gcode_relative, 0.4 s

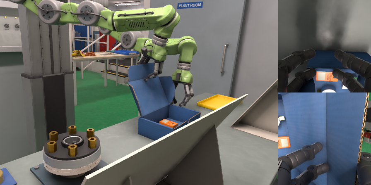R 568 61 1081, -31 0 -95, -95 -1 31, 9, tips 19 -10 146, 18 15 146, -18 15 147, -18 0 140. L 663 184 962, 1 -15 -99, 100 3 1, 30, tips 18 23 146, 18 -23 147, -18 -22 146, -18 22 146. Base. Camera 1106 -683 1269, -59 76 -27, 78 62 5

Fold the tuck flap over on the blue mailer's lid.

T1 G91 G1 X-6.5 Y-0.5 Z16.5 A0.3 B-3.7 C0.2 S13.2
T1 M100 (thumb) 0.0 -5.5 1.5
T1 M100 (index) 0.0 7.3 1.7
T1 M100 (middle) 0.0 8.5 1.9
T1 M100 (ring) 0.0 -8.9 2.3
T2 G91 G1 X1.2 Y0.5 Z-0.8
